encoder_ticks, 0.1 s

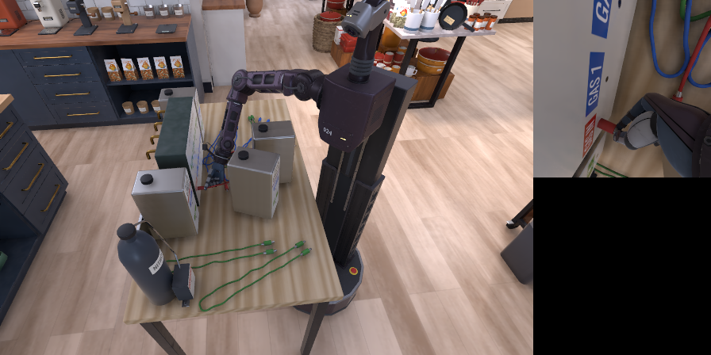R joints 11 78 -63 93 118 5 128, 416 -390 932, 93 34 -15, -12 -13 -99, 0, tips 9 32 104, 13 47 106, 6 38 53, -8 35 47, -18 35 43. Torso joints 834. Base. Camera 840 368 1830, -51 -48 -71, -69 73 0
2176,2936,1330,3108,3390,2102,3500,0,9,32,104,13,47,106,6,38,53,-8,35,47,-18,35,43,834,0,0,2048

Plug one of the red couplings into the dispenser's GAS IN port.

2181,2935,1330,3103,3392,2107,3496,0,17,64,87,21,13,87,6,38,53,-8,35,48,-18,34,43,834,0,0,2048
